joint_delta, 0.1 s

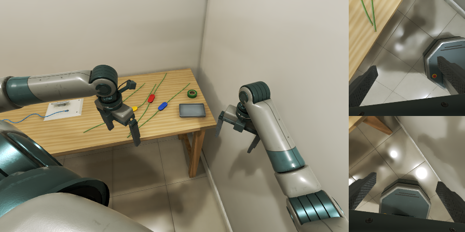R joints 46 -4 -47 81 32 -114 53, 599 64 159, 0 0 -100, 0 -100 0, 128. L joints 1 76 -14 135 71 -91 47, 360 432 212, 0 0 -100, 0 -100 0, 128. Torso joints 871. Camera 121 46 794, 55 35 -76, 54 -84 0

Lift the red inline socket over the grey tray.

R501499500498500500500460 L500500500498501500498462
